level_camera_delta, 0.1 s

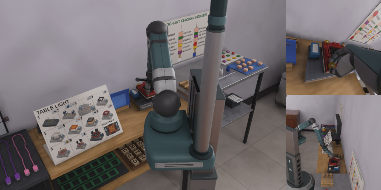R 0 915 1456, -17 98 4, 12 -2 99, 15, tips 8 33 123, 24 62 124, 7 65 125. Base. Camera 1033, -2 54 84, 100 3 0

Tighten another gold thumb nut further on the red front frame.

R499500501501514511485t515530487i497488495m498482492 B500500500
